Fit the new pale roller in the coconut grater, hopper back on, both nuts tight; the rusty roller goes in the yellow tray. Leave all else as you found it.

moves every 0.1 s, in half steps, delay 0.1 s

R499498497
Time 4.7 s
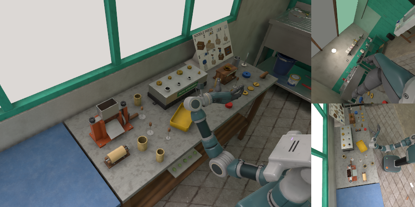C544 R596662463554488584584495446096t515488623i521606624m504606625r487607622l472604602e587726390

R499494497
R499482497e500482500
R498466496e500466500
R499452494e499454502
R499446497e498452503
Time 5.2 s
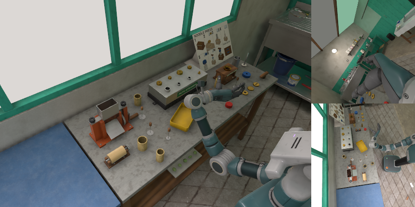C544 R596657463554488584584495446096t515488623i521606624m504606625r487607622l472604602e587723390

R499448497e498452503
R499452497e499454502
R499458497e500458500
R499458497e500458500
R499458497e502458501
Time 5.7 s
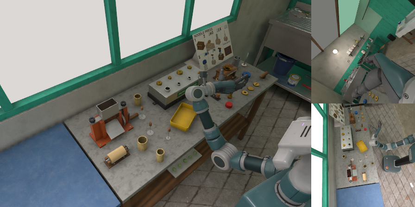C544 R596645463554488584584495446096t515488623i521606624m504606625r487607622l472604602e586711391

R498458496e502458501
R498462496e503460499
R499472497e503468495
hold
R500498496
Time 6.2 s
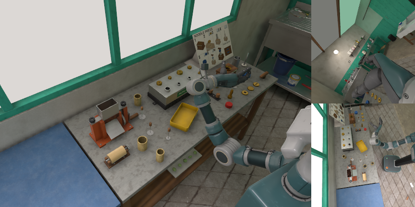C544 R596636463554488584584495446096t515488623i521606624m504606625r487607622l472604602e587701390

hold
hold
hold
B501501500
B504507500
B510518500
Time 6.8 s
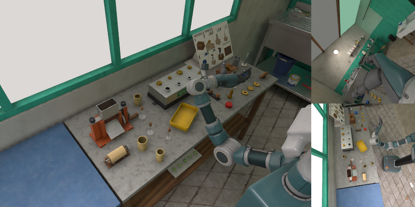C544 R596637463554488584584495446096t515488623i521606624m504606625r487607622l472604602e587701390

B516531501
B523542501
B527550501
B531555501
B532558501
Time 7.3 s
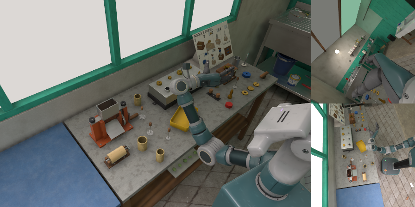C544 R577637463553488584584495446096t515488623i521606624m504606625r487607622l472604602e568701390

B533560501
B532559501
B530555501
B526548501
B521539500
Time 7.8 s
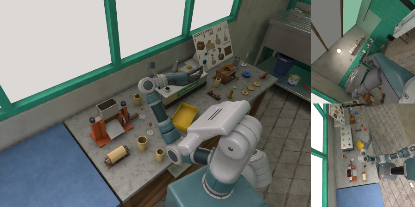C544 R539637463553488584584495446096t515488623i521606624m504606625r487607622l472604602e534701391

B516529500
B510518500
hold
hold
hold
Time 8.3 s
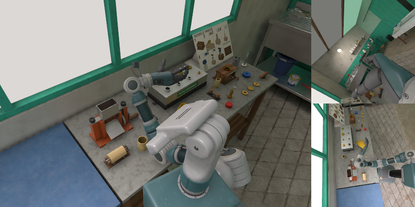C544 R527637463553488584584495446096t515488623i521606624m504606625r487607622l472604602e518701391

hold
hold
hold
hold
hold
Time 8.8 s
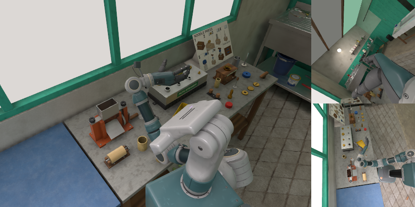C544 R528637463553488584584495446096t515488623i521606624m504606625r487607622l472604602e519701391

hold
R499498497
R497492498506498499500
R496480500513496494500
R492466502521492490500
R486454503529486485500
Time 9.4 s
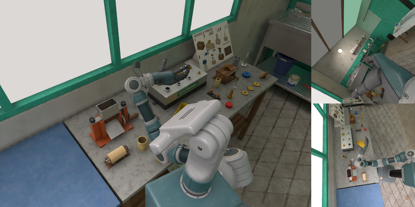C544 R527635464552484584585496447096t515488623i521606624m504606625r487607622l472604602e519701391

R480442502537482483500e532500528
R473434502543478480500e542498534
R465428499549472475500e547496537
R451426495553464470500e555496537
R438430489553456465500e563496538
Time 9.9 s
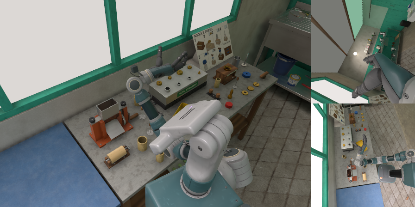C544 R521619465533450580592497461096t515488623i521606624m504606625r487607622l472604602e528700398

R427438484554450461500e571492541
R411452479551442454500e579490541
R394468477546434446500e583484541
R374490474537426438500e586476540
R362516471525426431500
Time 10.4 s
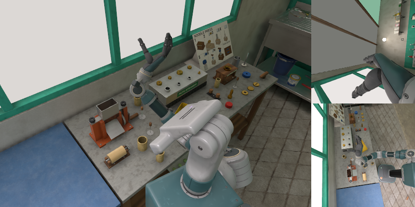C544 R498604460475418551596471500096t515488623i521606624m504606625r487607622l472604602e545698408

R355538467513430428500
R349550461507440426500
R348558453502450426500
R349564446502460423500e503466518
R354570438503468424500e486468515
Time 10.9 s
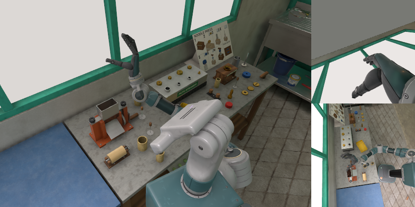C544 R459615451414450509549422539096t515488623i521606624m504606625r487607622l472604602e558690416

R360574432508476424500e473466513
R372578430512482425500e465460513
R386582430515486424500
R403586433517490425500
R420590439518492426500e460456507
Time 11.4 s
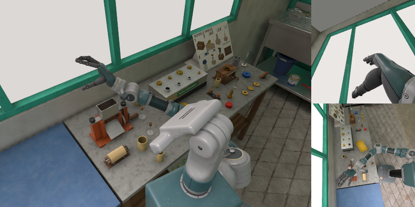C544 R425637434402513488483409537096t515488623i521606624m504606625r487607622l472604602e552682419

R438590449520496427500e460452507
R458588459522500429500
R476586471521504433500
R490580482522506436500e462458500
R502572489523508439500e463458498
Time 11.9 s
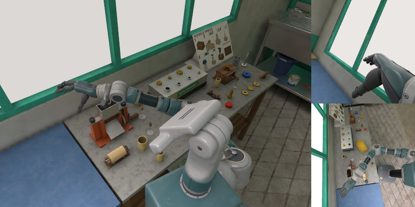C544 R412663424429570493431432523096t515488623i521606624m504606625r487607622l472604602e542671420

R512562496522510443500e466460497
R521550504520514446500e470466495
R528540508520516451500
R531530510519514455500
R533522512519514460500e475470494
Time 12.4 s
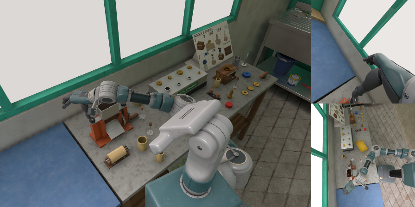C544 R418679425471595513408468522096t515488623i521606624m504606625r487607622l472604602e534662419

R533516512518514464500e478476493
R531510510516514467500e481480493
R529504511514512474500
R525500506511510479500
R520500506508508484500
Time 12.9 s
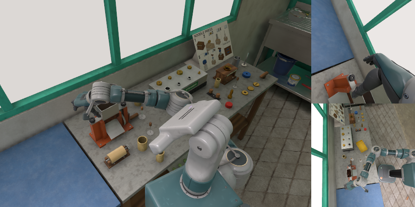C544 R427683430502596529405493531096t515488623i521606624m504606625r487607622l472604602e530655418

R515498502506508487500
R509500501
R504498498502502497500
R501498498
hold
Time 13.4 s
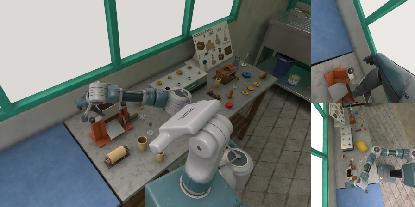C544 R431683431513594533407500536096t515488623i521606624m504606625r487607622l472604602e528652417

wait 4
R500498496
hold
R500498496
hold
hold
hold
Rr500497501
Ri501500500m501500500r500476499l501488505
Ri502500500m502500500r501442481l504457504
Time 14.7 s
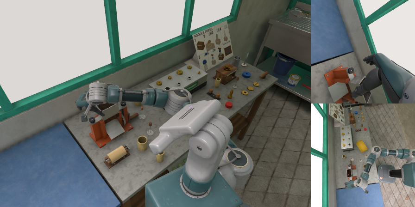C544 R431683431513593533407500536096t515488623i521606624m504606625r487606622l472604602e528652417

Rr502440455l507437481
Ri502500500r503461449l506449456
Rr502489464l503477457
Rl500498474
Rr500500495l500501494
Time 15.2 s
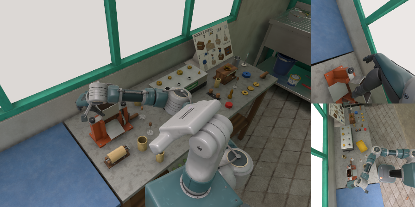C544 R431683431513594533407500536096t515488623i524605624m506606625r490540572l479537569e528652417

R498504499t500503501i500493501m500496500r500500498l500501496
R493518503t500509501i500488501m500490500
R489536510t500511501i500486501m500488500r500500499
R483550515t500512500i500488500m500488500
R482556517t500511500i500489500m500488500
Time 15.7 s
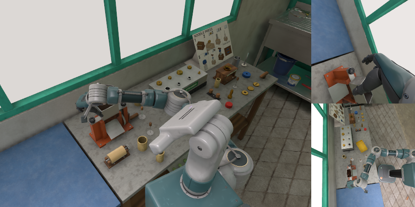C544 R430686432513594533407500536085t515496624i524594626m506598625r490540566l478539560e527654417

R485550516t500512500i500489500m500488500
R488540511t500514500i500489500m501488500
R491524506502500501500t500512500i500495500m501489500
R494514501t500504500i500495500m500495500
Rt500503500i500498500m500496500
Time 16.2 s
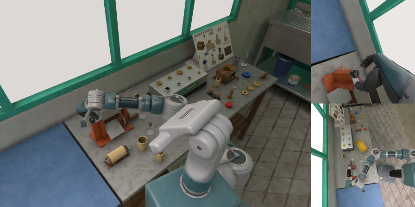C544 R426698436513593533407500536049t515514624i524578626m507579625r490540566l478539559e525660415

Rt500501500m500499500
Rt501515498i499492499m500492498r500500498l501500499
Rt500502500i500499500m500499500r500501500l501500500
Ri500501500r500500501
Rr500500501
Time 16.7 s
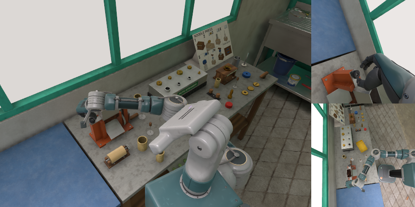C544 R426698436513593533407500536033t516524624i523571625m506572624r490540565l479539559e525660415

hold
hold
R503514502t500502500i500499500m500499500
R504528505500502500500t500508499i500496499m500497499r500500499l500500499
R502536504t500502500i500498500m500498500r499500500l500500501
R501530498t500507499i500496499m500496499r500500499l500500499
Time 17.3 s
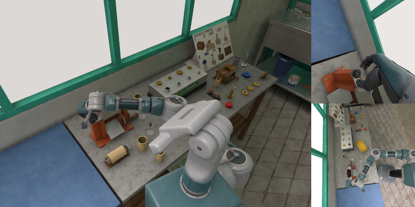C544 R426701437513593533407500536038t515521624i524574625m506574625r490540566l479539559e525662415

R500518496t500499500i500499500m500499500r500500501l500500501
R496506495500498500500t500508498i500496499m500496499r500500499l500500499
R471498479t502520494i499490498m499491497r500500497l500500498
R450498471500500500500t500502500i500500501m500499500r500501500l501500500e448476474
R469496516500502500500t503514497i500497500m500497499r500500499l500500499e468466487
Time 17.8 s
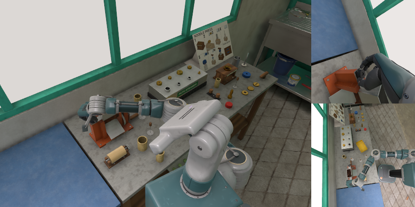C544 R425705437513593533407501536029t513524624i523568624m506568624r490540565l479539559e524664414

R511496571t500499501i501506502m500505503r500500502l500500502
R564500567m500504502
R588506525t486499501
R558506466t477497501i500501500
R494500413
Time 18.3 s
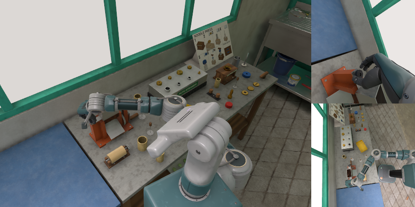C544 R428705441514594533407501537033t523522625i524571626m506571625r490540566l478539560e528661417

R433498422t499500500i500493499
R418498472t502501500i500485498e423492458
R462498549i500495499m501494498e465488480
R520498596i500499500
R569500570i500501501m500499500
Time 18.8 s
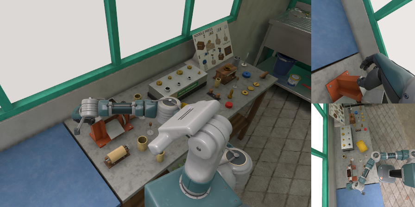C544 R420705434514593533407501537033t515522625i524569625m506571626r490540566l478539560e519660412

R588504523t488503500i500501500
R552506460t482507499i500501500
R488500404t495502500
R433498422t498499500
R418498472t501499500i501485498e423492458
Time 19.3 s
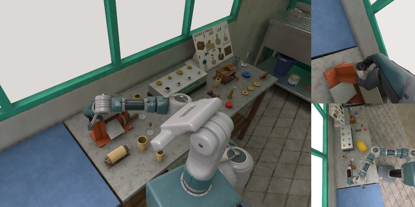C544 R431705437514593533408500539040t514524624i523584626m506573626r490540566l478539560e529662417

R461496551i500494499m501494498e464488479
R519498597t501500500i500499500
R569500570
R589506524
R552506460t482507500m500501500
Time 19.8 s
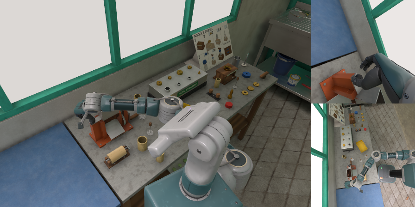C544 R424704440514594532407501536038t530517624i524570625m506570625r490540566l478539560e523660414

R486500403t495503499
R432498421t498499500e438494467
R418498472t501499500i501485499e421482459
R462494552i500495499m501494499e462482481
R520498598i500499500e517490511
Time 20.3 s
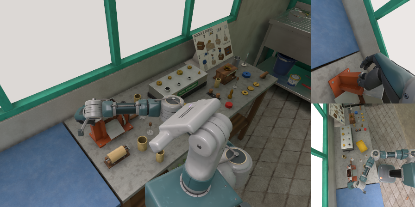C544 R424705431514594533407501538034t514523624i524572626m506574625r490540566l478539560e521660413

R569500570i500501500m500499500
R589504524t492502500
R550506458t487506500i500501500
R491500406t495503500
R462498440t496501500
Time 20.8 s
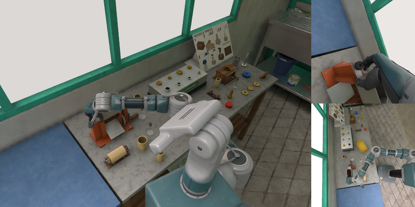C544 R433705441514594533408500538036t518522624i523576626m506571625r490540566l478539560e531660418

R469498497t498500500i501484499
R487498527m501490498
Ri500499500
Rm500499500
Ri500502500m500501500
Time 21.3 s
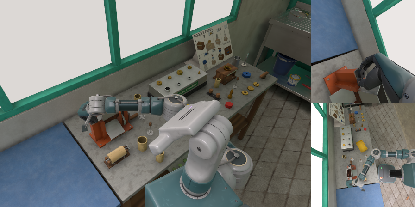C544 R426705437514594533407501537031t515523624i524569625m506570625r490540566l478539560e525660415

R494498494
R471498479e470494483
R452498472e452490472
R474498519
R519500571
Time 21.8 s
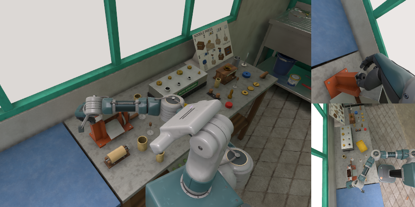C544 R422705435514594532407501537035t515520625i524571625m506571625r490540566l478539560e521659413

R568500565t498504499
R590504522
R552506460t485509499
R488500404t495503500e484498492
R433498422t498499500
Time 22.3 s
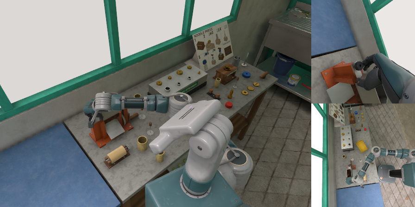C544 R433705441514594533408500538034t516524624i523575626m506571625r490540566l478539560e531660418

R418498472i501485499
R463496550t501499500i500495499
R521500597i500499500
R571502571i500501500
R589504524t492501500
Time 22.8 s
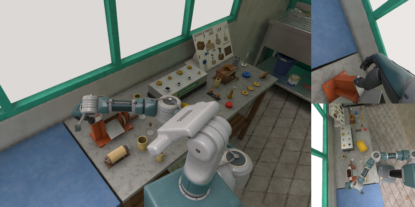C544 R421704437513594532407501536034t527521624i524569625m506571625r490540566l478539560e520659413

R552508462t486504501e549504524
R486502406t494502500e482500491
R432498421t496501500e436498466
R419498470i501486499e423496458
R463498550m501494499e464498479
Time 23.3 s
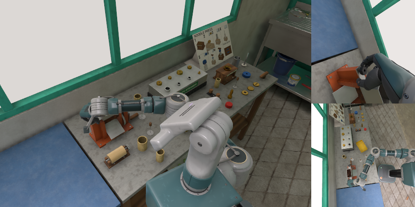C544 R426705433514594532408500538037t515523624i524574626m506576626r490540566l478539560e525659415

R520500598i500499500m500499500e518500509
R571502571i500501500e565502536
R589502524t491501500
R551504461t487506500
R486500403t495503500
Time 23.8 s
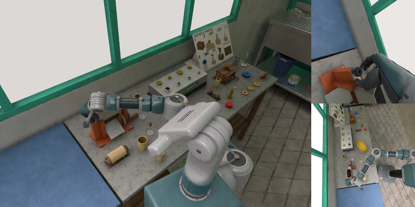C544 R427704441514593533407501537036t522519625i523570625m506571625r490540566l478539560e529659417

R433500422t497501500
R421500476i501486499
R465498558i500496500m501495499
R521500597t500499500i500499500
R570500568501504503500i500501500e560502536
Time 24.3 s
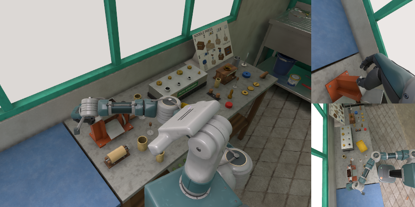C544 R420704434514593533407501537032t516523624i524570625m506571625r490540566l478539560e519659412

R590504519503510499500e576500541
R549506457502512501500t483507500
R484500407500512500500t496503500
R460498444501516498500t499500500
R472498503499518497500i500486499
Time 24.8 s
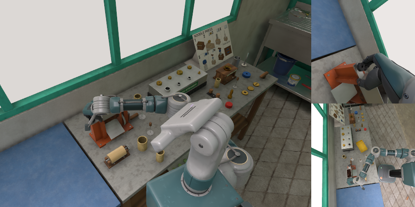C544 R431704437515594532411499545041t513523625i524582626m506575626r490540566l478539560e527660416

R495498537500514500500t501500500i500496500m500492498
Rt501500500i500499500
R502500504500500500500i500501500m500499500
Rm500501500
Rt500503500i500496500m500498501
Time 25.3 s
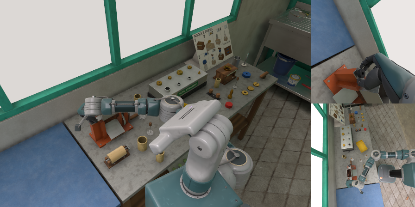C544 R427704438519594530415500552032t515523625i524570625m507570625r490540566l478539560e522659413

Rt500505500i500495500m500495500
R499500497500498500500t500505500i500495500
Rt500505500i500495500m500494500
R501500498500496500500t501505499i499497499m500498499
R501498498500484500500t501514496i499494498m499495498r500500498l500500498
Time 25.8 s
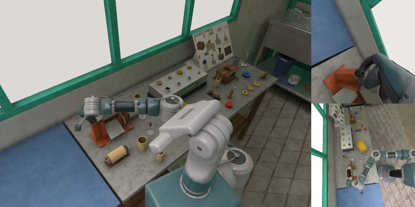C544 R426704437519593530414500551025t515526625i524566626m507566626r490540566l478539560e522659413

R504496498500472500500t502522493i498490497m499491496r500500497l501500497
R504494498500462500500t502524492i499489497m499491496e530498517
R502492497500462500500i498487496m500490496r500500497l501501497
R499486497501474503500t499523493r500500497
R499482497501488503500t497522493l500500498
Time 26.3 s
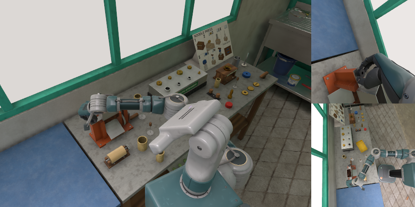C544 R427704438512593534405501530022t519528624i524566626m506564625r490540563l479540557e527659416

R499472494t495522493r500500497l500500498
R500466493
R498466485r500501497l500501498
R495466471
R490478441t504522493m500488496r500501498l500501498
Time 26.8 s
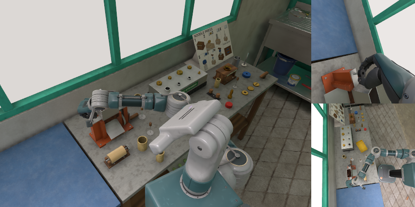C544 R427698437509593534403500525022t513528624i523565625m506566625r490540559l479540553e528657417

R488502419
R486534406e474514486
R487560409m499488495r499501499l500501499e473526483
R488578414e472538480
R489584420
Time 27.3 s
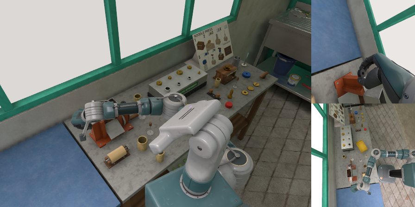C544 R424701418509593534403500525022t514528624i524565625m507565626r490541557l478542551e524658415

R489584420r500502499
R488584421
R490584423501500498500
R491584425
R493576434e479566458
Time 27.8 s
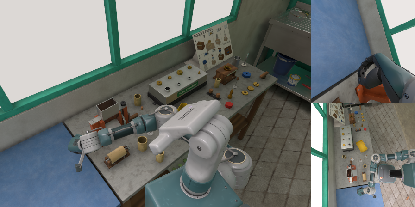C544 R421723398509593534403500525022t514528624i524565625m506565625r490543556l478542551e517671408

R492568445e485564460
R496560462e494558465
R498552477e499550471
R501542491e506540480
R500528496t503517495i499491498m500492497e503522488
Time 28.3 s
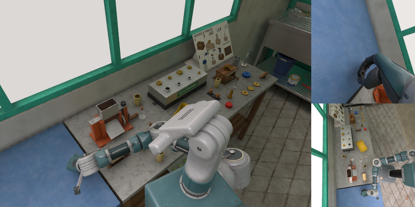C544 R419740386510593535403501525022t514528624i524565625m506565625r490543556l478542551e514686398

R501514498t501506499i500497499m500497499
R501504498500498500500t500499500i500501500m500501500
Rt499499500
Rt500499500i500502500m500502500
Rt500499500i500503500m500503500
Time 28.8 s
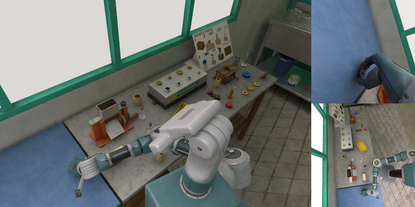C544 R419744386509593535403500524025t514526625i524566625m506566625r490543556l478542551e514688397

Rt500495500i500507500m500506500r500499501l500499501
Rt501492499i500511500m500508500r500499502l501498504
R501500498t501494500i500512500r500498506l500499503
Ri500509500r500499504l501498505
R503502499i500506500r500498506l500500503
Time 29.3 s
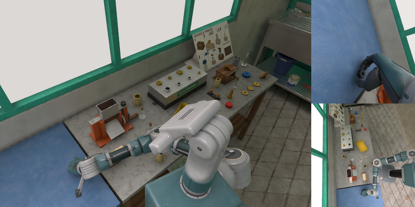C544 R419744386509593535403501524041t514519624i524575625m506575625r490542558l478541554e514688397

Ri500503500r500499505l500500503
Ri500501500l500500502
hold
Ri500499501r500500501
R500488500i500498501l501500501
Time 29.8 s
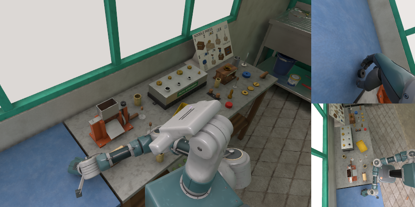C544 R419744386509593535403500524045t515518625i523579625m506576626r490540565l478540558e514688397

R502466501
R502444504i500497500
R507434507499502502500l500499501
R511422519496506502500e509466527
R518412531495508504500i500499500e512452536
